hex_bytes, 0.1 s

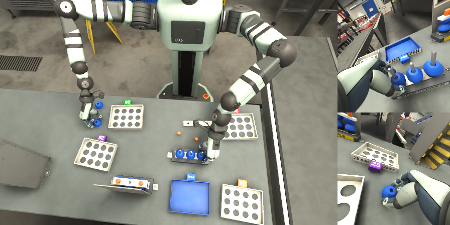R -391 878 374, 34 91 -24, -58 0 -82, 23, tips 13 13 105, 13 61 106, 6 36 62, -8 34 55. L 102 839 202, -39 92 -3, -17 -4 99, 27, tips 13 -12 105, 13 -66 105, 5 -37 56, -8 -35 50. Base. Camera 1771, -4 90 43, 100 4 0

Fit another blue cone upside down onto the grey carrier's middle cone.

8927DB78C826851802E8B80080080080080080080080080080080080085180474D8008008008057FF82A8008017CF80080080081580080280F800800800
